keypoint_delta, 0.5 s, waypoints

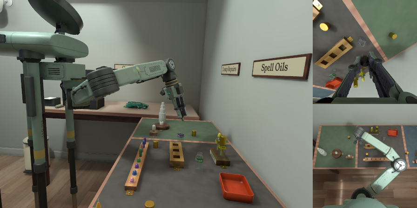R 132 207 932, 34 94 -4, 63 -20 75, 18. Base. Camera 372, 1 17 99, 100 -4 0

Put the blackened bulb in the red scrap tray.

R513511385542487520546470461 B500500500
